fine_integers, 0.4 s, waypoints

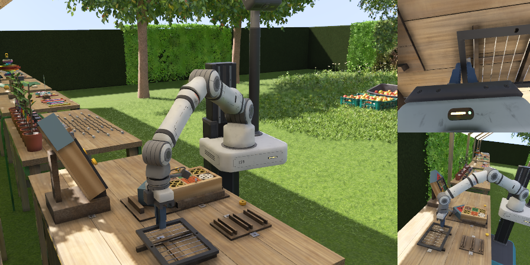R 546 -502 48, -1 0 -100, 99 16 -1, 13. Base. Camera 1554 -735 594, -91 33 -25, 34 94 -2
54647,-50173,4819,-20349,-23803,54,1320,0,0,0

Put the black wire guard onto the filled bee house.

48669,-44337,9676,-23655,-20632,47,0,-8,4,-7
